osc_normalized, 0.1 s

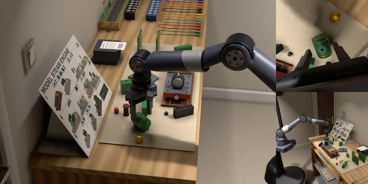R 584 381 917, 0 0 -100, -6 100 0, 62. Base. Camera -583 1141 1904, 71 -45 -54, -54 -84 0

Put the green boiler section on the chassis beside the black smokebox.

[0.001, 0.000, -0.061, 0.000, 0.000, 0.000, -0.13, 0.000, 0.000, 0.000]
